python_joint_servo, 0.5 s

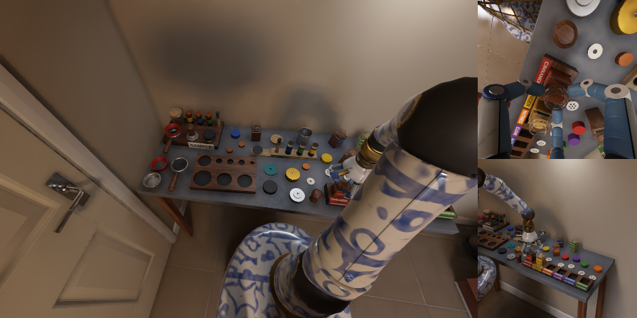R joints 18 16 -12 124 5 40 -29, 378 -174 905, 0 0 -100, 100 -8 0, 38, tips 0 -29 132, 22 12 132, -24 13 132. Torso joints 505. Base. Camera 12 159 1519, 58 7 -81, 11 -99 0
arm.servo_j([0.320, 0.275, -0.204, 2.170, 0.088, 0.700, -0.501])
arm.gripper.move(0.038)
arm.move_thumb(0.000, -0.029, 0.132)
arm.move_index(0.022, 0.012, 0.132)
arm.move_middle(-0.024, 0.013, 0.132)
torso.move(0.505)
base.move(0.000, 0.000, 0.000)

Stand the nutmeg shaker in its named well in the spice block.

arm.servo_j([0.319, 0.241, -0.202, 2.115, 0.070, 0.786, -0.521])
arm.gripper.move(0.049)
arm.move_thumb(0.000, -0.032, 0.133)
arm.move_index(0.028, 0.016, 0.132)
arm.move_middle(-0.028, 0.016, 0.132)
